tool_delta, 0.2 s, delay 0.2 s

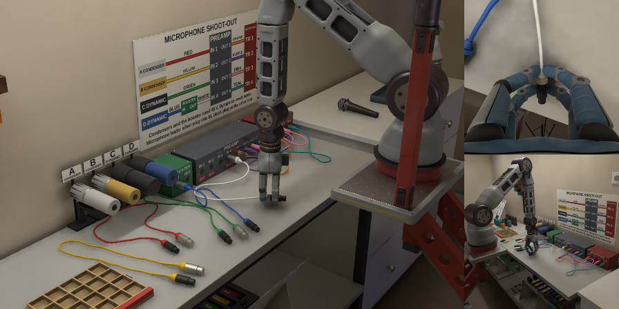R 107 834 1563, 0 100 0, 13 0 99, 1, tips 18 -8 146, 18 9 146, -18 14 146, -18 -14 146. Base. Camera 866, 0 41 91, 100 0 0

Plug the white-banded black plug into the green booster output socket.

R500499486500500500499t500522488i500470482m500469483r500531483
